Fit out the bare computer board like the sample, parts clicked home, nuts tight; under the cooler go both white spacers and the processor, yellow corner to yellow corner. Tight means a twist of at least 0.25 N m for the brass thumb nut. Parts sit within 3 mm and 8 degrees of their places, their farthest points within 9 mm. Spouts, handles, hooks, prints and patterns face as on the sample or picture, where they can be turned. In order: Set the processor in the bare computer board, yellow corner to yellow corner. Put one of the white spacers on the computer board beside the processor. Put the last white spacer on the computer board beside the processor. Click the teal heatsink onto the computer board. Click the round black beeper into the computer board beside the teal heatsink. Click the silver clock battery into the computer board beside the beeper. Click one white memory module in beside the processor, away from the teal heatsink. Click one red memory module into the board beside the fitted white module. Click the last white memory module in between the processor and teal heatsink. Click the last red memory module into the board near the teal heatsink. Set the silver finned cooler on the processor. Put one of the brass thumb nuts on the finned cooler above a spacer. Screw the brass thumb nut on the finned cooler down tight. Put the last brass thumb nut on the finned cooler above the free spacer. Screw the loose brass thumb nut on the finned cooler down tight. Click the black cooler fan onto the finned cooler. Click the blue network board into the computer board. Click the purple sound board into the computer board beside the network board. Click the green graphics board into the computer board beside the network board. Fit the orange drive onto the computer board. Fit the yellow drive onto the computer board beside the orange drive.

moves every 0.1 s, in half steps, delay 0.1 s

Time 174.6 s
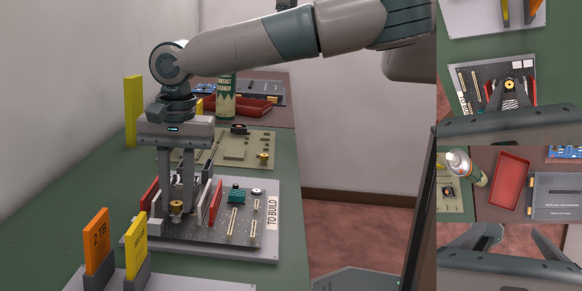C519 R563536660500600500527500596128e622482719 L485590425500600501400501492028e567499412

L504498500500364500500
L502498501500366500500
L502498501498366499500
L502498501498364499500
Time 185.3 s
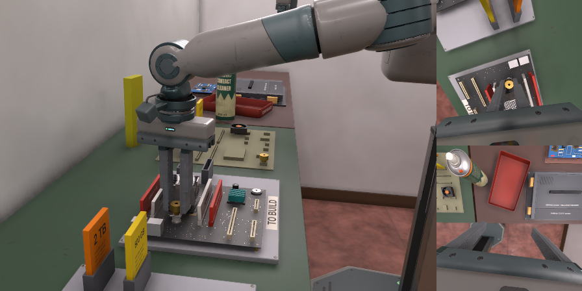C519 R563536660500600500527500596128e622482719 L485590425501600501409500541022e567499413

L504498502500612500500
L504498502500612500500
L504498502500598500500
L504498502500564500500
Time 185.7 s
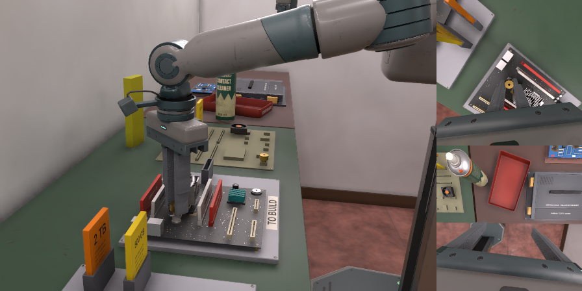C519 R563536660500600500527500596128e622482719 L486590424501600500445500583022e567500413

L504498502500532500500
hold
hold
hold
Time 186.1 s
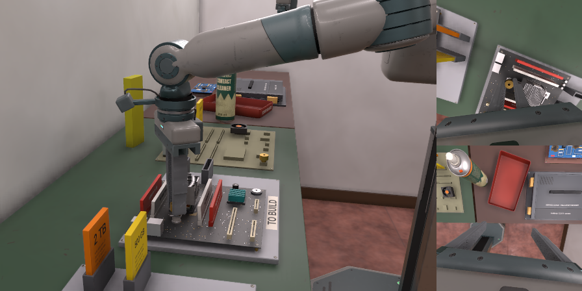C519 R563536660500600500527500596128e622482719 L486590424501600500464500593022e567500413

L504498502500500500510
L504498502500500500506
hold
hold
L502496501500494500500
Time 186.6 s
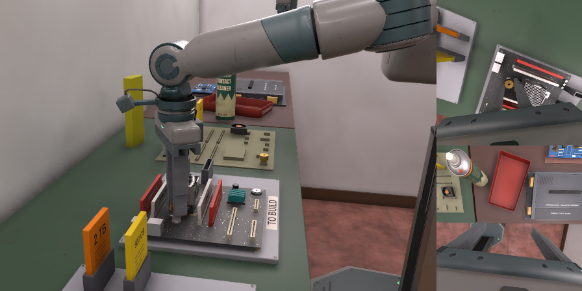C519 R563536660500600500527500596128e622482719 L486590425501600500464500593028e567500413

L502496501500472500500
L502496501500444500500e494496504
L502496501500416500500
L501496503500398500500
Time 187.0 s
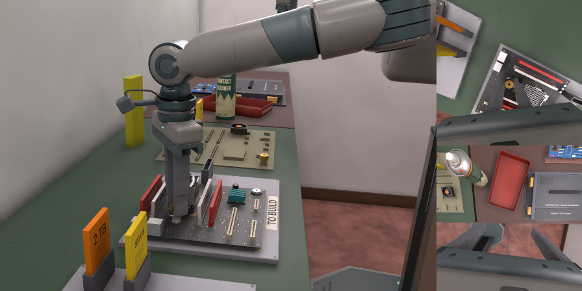C519 R563536660500600500527500596128e622482719 L486590424501600501446500584028e567499413

L502498501500388500500
L504498502498386499500
L502498501498384499500e496496503
L501496503499384502500
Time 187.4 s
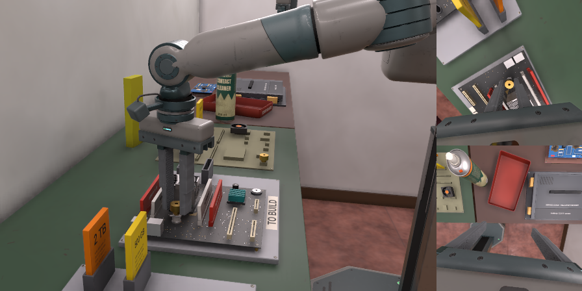C519 R563536660500600500527500596128e622482719 L486590424501600501409501542028e567500413

L501496503499384502500
L504496502500386500500
L504496502500396500500
L502496501500410500500
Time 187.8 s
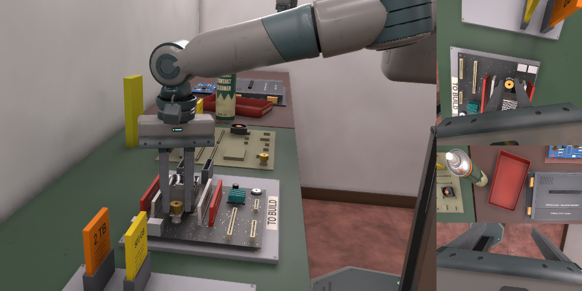C519 R563536660500600500527500596128e622482719 L486590425500600501406501467028e567499412

L502498501500440500500
hold
hold
hold
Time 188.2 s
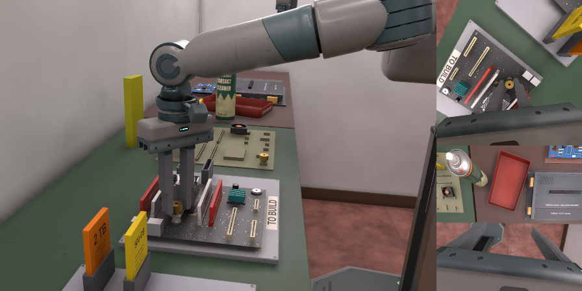C519 R563536660500600500527500596128e622482719 L485590425500600501422501437028e567500412

hold
L504496502499500502473
hold
hold
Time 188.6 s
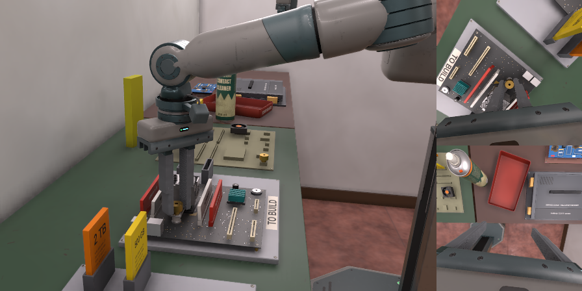C519 R563536660500600500527500596128e622482719 L485590425500600501422501437023e567500412

hold
L504496502500518500500
L504496502500546500500
L504496502500580500500e491496504
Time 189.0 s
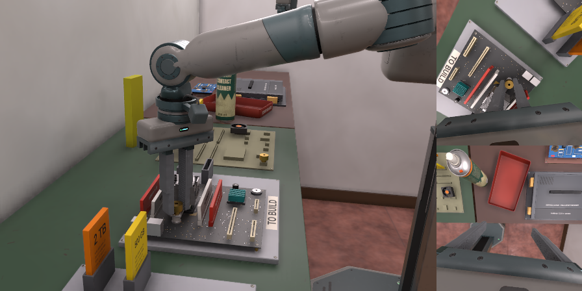C519 R563536660500600500527500596128e622482719 L485590425500600501419501441023e567500412

L504496502500608500500
L504496502500616500500
L504496502500610500500
L504496502500584500500
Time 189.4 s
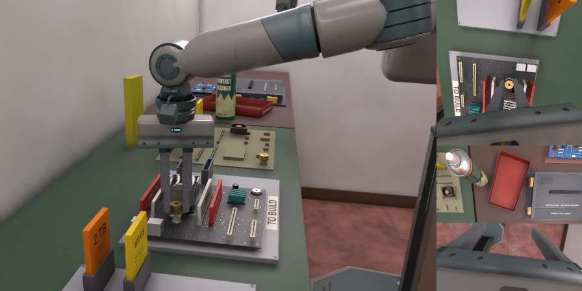C519 R563536660500600500527500596128e622482719 L485590425500600501400501497023e567499413

L504496502500550500500
hold
hold
hold
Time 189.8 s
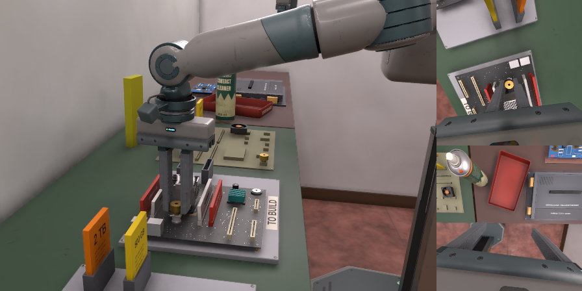C519 R563536660500600500527500596128e622482719 L485590425501600501404500527023e567500413

hold
L504496502500530500500
L504496502500562500500
L504496502500596500500
L504496502500612500500e494496504
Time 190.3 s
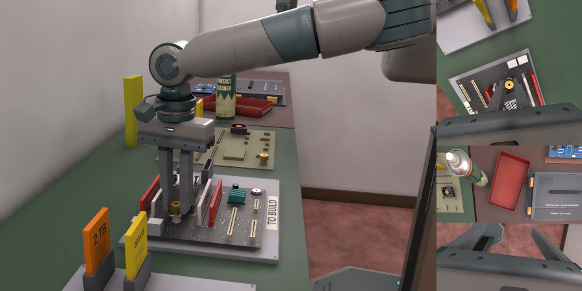C519 R563536660500600500527500596128e622482719 L485590425501600501412500547023e567500413

L504496502500612500500
L504496502500598500500
L504496502500564500500
L504496502500532500500
